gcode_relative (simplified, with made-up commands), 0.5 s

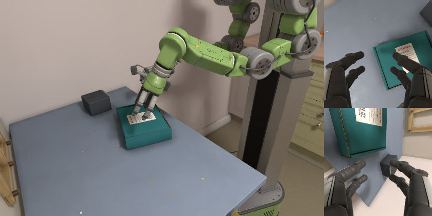R 521 -114 134, 79 7 -60, 60 5 80, 50, tips 18 -33 147, 18 33 146, -18 33 146, -18 -33 147. L 596 172 174, 48 -13 -87, -26 -97 0, 60, tips 19 38 147, 18 -38 147, -18 -38 147, -18 37 147. Base. Camera 658 809 544, -18 -84 -51, -97 25 -6

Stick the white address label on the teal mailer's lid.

M2
